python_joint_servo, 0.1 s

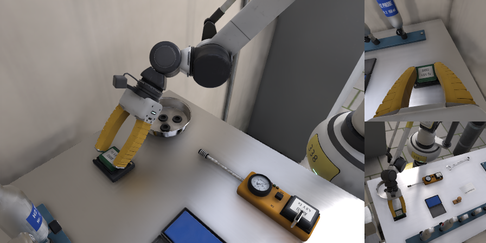R joints 6 43 141 41 62 118, 738 74 38, 53 52 -67, 71 -71 0, 49. Torso joints 109. Camera 591 448 492, -4 -73 -68, -100 4 2
arm.servo_j([0.108, 0.756, 2.456, 0.711, 1.087, 2.063])
arm.gripper.move(0.049)
torso.move(0.109)

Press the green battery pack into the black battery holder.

arm.servo_j([0.112, 0.777, 2.479, 0.711, 1.091, 2.061])
arm.gripper.move(0.039)
